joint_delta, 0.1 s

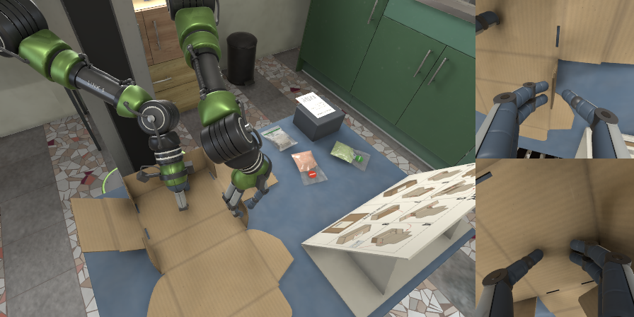R joints -38 6 66 -39 -51 -104, 460 15 18, 2 8 -100, -95 30 1, 40, tips 0 -26 143, 12 31 144, -12 30 146. L joints -15 23 52 -32 -79 -67, 586 123 60, 10 -16 -98, 4 99 -16, 20, tips 0 20 145, 12 -18 146, -12 -18 147. Torso joints 788. Base. Camera 852 -83 640, -53 36 -77, 53 85 3

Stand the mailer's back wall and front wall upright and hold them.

R501498492491511514509t500493502i500502503m500502501 L500496516502489493501t500500501i500499500m500500500 T494 B500500500
